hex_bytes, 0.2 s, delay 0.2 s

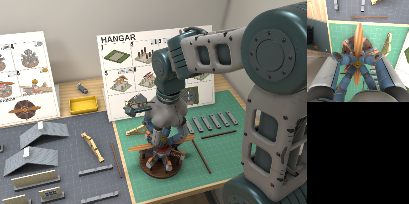R 57 576 467, 0 100 0, 43 0 90, 19, tips 0 -20 156, 18 0 157, 0 18 156, -20 0 157. Base. Camera 688, 3 68 73, 100 -5 0

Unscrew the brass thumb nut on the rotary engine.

8047FF7FF8038052B7FA08008008008018007F3800800800800800800800800800
